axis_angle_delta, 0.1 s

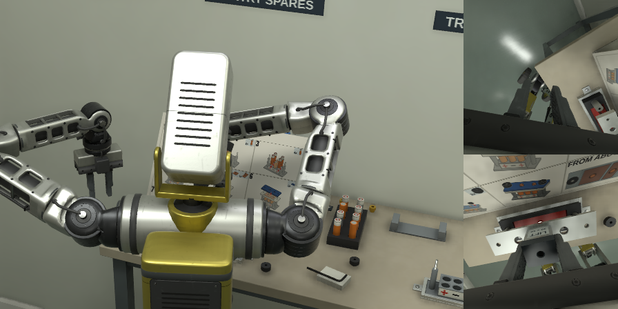R 336 -13 132, 1 0 -100, -30 -95 0, 42. L 340 260 151, 0 0 -100, 46 -89 0, 32. Base. Camera -1213 -106 1078, 89 2 -46, 4 -100 3

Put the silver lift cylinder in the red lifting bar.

right position: -0.1 0.0 -0.4; gripper: 0.2
left position: 0.0 0.0 0.0
base: 0.0 0.0 0.0
